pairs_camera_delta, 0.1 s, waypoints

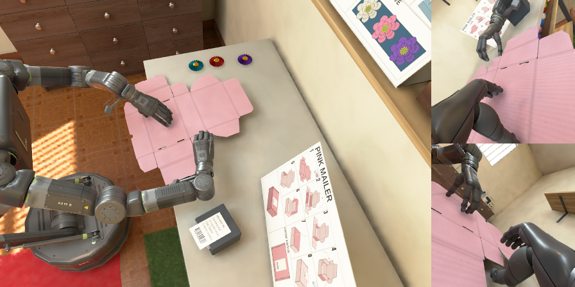R -51 7 1210, 10 -21 97, -17 -97 -20, 55, tips 15 12 124, 21 82 125, 4 82 125, -12 82 122, -28 84 109. L -248 -100 1307, 26 42 87, -85 -33 41, 96, tips 15 12 123, 21 -104 125, 4 -106 125, -12 -107 122, -28 -105 102. Base. Camera 1878, 1 -53 -85

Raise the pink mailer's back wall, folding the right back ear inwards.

R: position x=-10 y=-27 z=+15 rotation rx=+0.0 ry=+0.3 rz=+0.5 grip=-4 thumb thumb_x=+0 thumb_y=+3 thumb_z=+0 index index_x=+0 index_y=-3 index_z=+0 middle middle_x=+0 middle_y=-3 middle_z=+0 ring ring_x=+0 ring_y=-3 ring_z=+0 little little_x=+0 little_y=-4 little_z=+0 | L: position x=+1 y=+0 z=+1 rotation rx=-0.1 ry=-0.2 rz=+0.1 thumb thumb_x=+1 thumb_y=+0 thumb_z=+0 index index_x=+0 index_y=-1 index_z=+0 middle middle_x=+0 middle_y=+0 middle_z=+0 ring ring_x=+0 ring_y=+0 ring_z=+0 | base forward=+0 left=+0 turn_left=+0.0
